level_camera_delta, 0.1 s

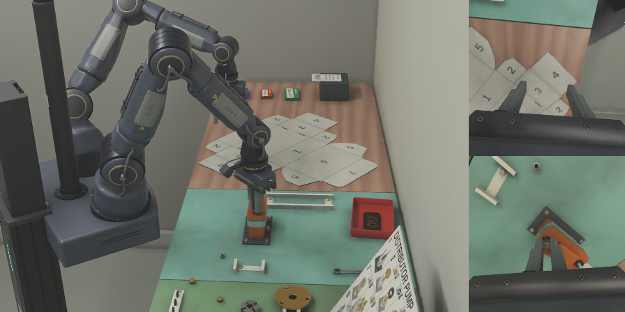R 29 946 1590, 2 100 8, -64 -5 77, 11. L -44 869 1982, 0 100 0, -100 0 10, 65. Base. Camera 1911, -1 45 89, 100 3 0

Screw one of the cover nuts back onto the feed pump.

R500499500501501501515 L500500500500500500500 B500500500
